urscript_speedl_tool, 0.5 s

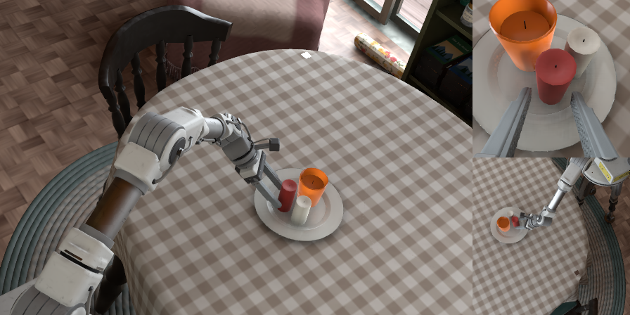R 265 1327 1049, 64 76 -12, -19 0 -98, 48. Camera 1373, 9 75 66, 99 -12 0

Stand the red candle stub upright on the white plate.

speedl(in_tool([0.021, -0.001, -0.190, -0.01, 0.00, -0.01]), a=5)
rq_move(0)
